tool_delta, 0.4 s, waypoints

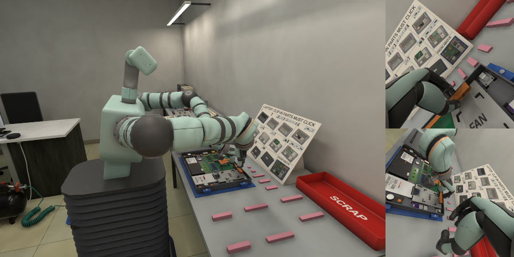R 161 372 674, 0 100 1, 35 -1 94, 14, tips 14 21 90, 14 58 92, 5 37 63. L 194 487 860, 15 98 9, -95 17 -25, 9, tips 12 -29 104, 17 -50 105, 3 -51 105. Base. Camera 534, -1 32 95, 100 3 0

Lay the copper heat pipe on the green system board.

R499500500500500500499t500500500i499500499m500500500 L500501508500500500491t501483494i500511496m500506497 B500500500
